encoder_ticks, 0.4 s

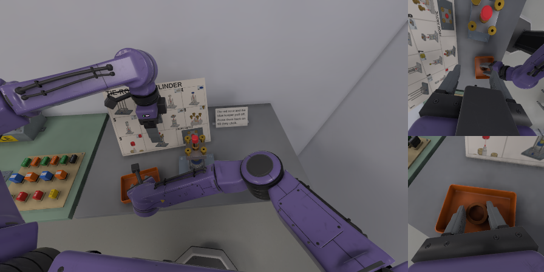R joints 76 -22 63 76 16 62 69, 377 290 24, 50 48 -73, 69 -72 0, 48. L joints 113 52 78 110 -39 -111 14, 466 194 269, 0 0 -100, -98 -19 0, 70. Torso joints 824. Base. Head 6 51. Camera 125 8 683, 62 6 -78, 10 -99 0
2909,1795,2768,2917,2234,2750,2833,48,3333,2642,2936,3298,1609,782,2205,70,824,0,0,2048,2115,2634

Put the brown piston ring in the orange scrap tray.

2899,1798,2771,2914,2228,2749,2825,38,3331,2642,2936,3298,1606,784,2204,70,825,0,0,2048,2115,2634
